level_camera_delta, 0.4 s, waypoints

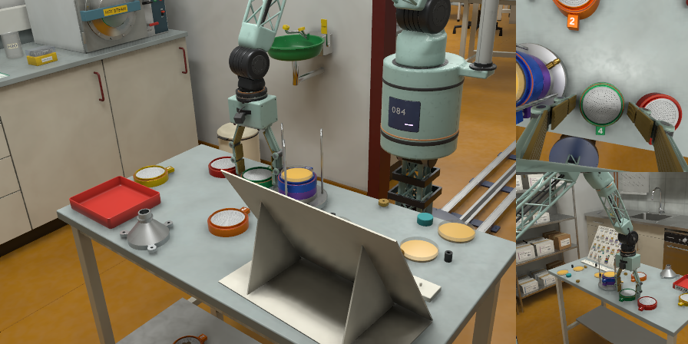R -47 725 1489, 1 100 0, -79 0 62, 127. Base. Camera 756, -3 44 90, 100 6 0

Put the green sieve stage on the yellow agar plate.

R500501500500500500474
